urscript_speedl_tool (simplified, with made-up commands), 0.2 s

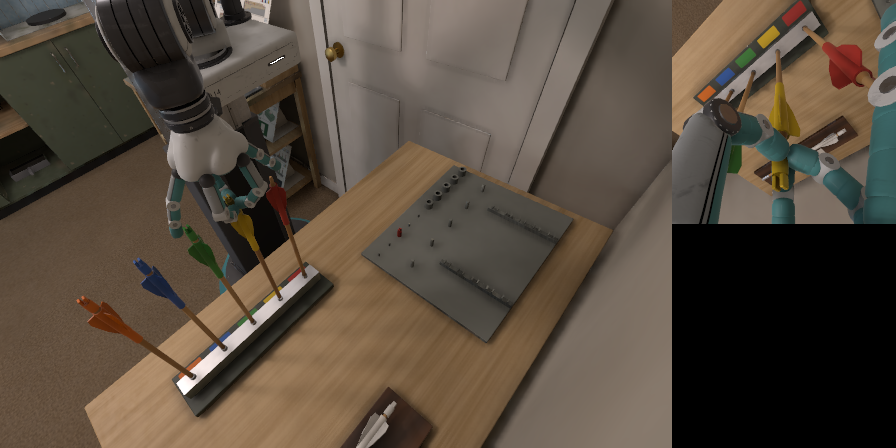R -197 368 361, 4 100 -6, 67 -7 -74, 5, tips 0 -8 128, 99 -32 140, 6 8 131, -9 12 133, -89 -29 145. Base. Camera 718, -9 76 64, 99 11 0

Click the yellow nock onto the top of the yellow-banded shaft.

speedl(in_tool([0.000, 0.001, -0.005, 0.00, 0.00, 0.00]), a=5)
rq_move(255)
set_thumb([0.000, -0.004, 0.006])
set_index([0.000, 0.000, 0.000])
set_middle([0.000, 0.000, 0.000])
set_ring([0.003, -0.001, -0.006])
set_little([0.000, 0.000, 0.000])
set_base([0.000, 0.000, 0.00])
